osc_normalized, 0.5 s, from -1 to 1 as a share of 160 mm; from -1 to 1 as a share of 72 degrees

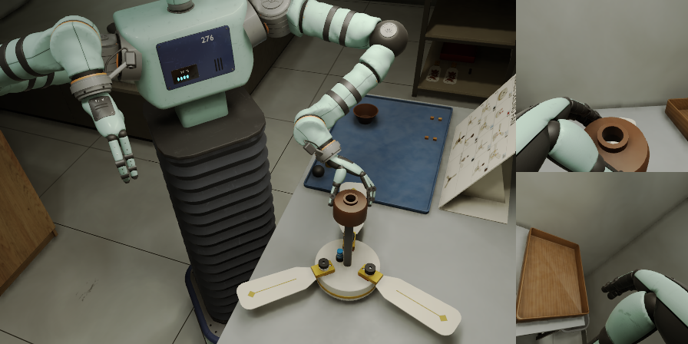R 471 -240 1410, 0 0 -100, 100 0 0, 81, tips 13 -10 103, 18 89 104, 3 90 105. L 484 209 1095, 59 -32 -74, -46 -89 1, 74, tips 13 7 104, 17 -79 105, 3 -79 105. Base. Camera 1168 -222 1938, -71 22 -67, 38 92 -10

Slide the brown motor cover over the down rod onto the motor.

[0.000, 0.000, 0.000, 0.000, 0.000, 0.000, -1.00, 0.000, 0.000, 0.000, 0.000, 0.000, 0.000, 0.000, 0.000, 0.000, -0.002, 0.004, -0.232, -0.004, -0.004, 0.000, -0.46, -0.006, -0.001, 0.001, 0.000, 0.000, 0.000, 0.000, 0.000, 0.000, 0.000, 0.000, 0.000]
